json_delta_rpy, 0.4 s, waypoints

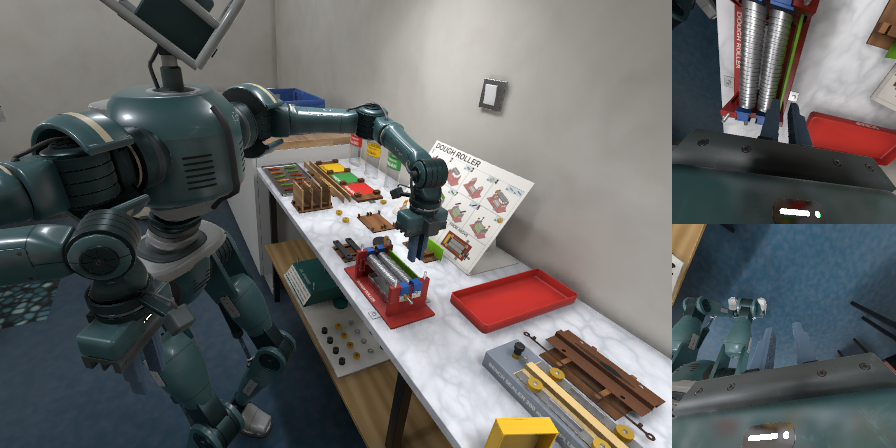R 270 -346 174, 0 1 -100, 26 -96 -1, 25. L 517 197 127, 1 0 -100, 65 76 0, 13. Base. Camera 623 -551 597, -34 81 -48, 91 41 4

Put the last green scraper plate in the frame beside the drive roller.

{"right": {"position": {"x": 0.0, "y": -0.1, "z": -0.1}}, "left": {"position": {"x": 11.7, "y": 148.4, "z": 17.7}, "rotation": {"roll": -0.1, "pitch": 0.0, "yaw": -0.5}, "grip": 0.31}}
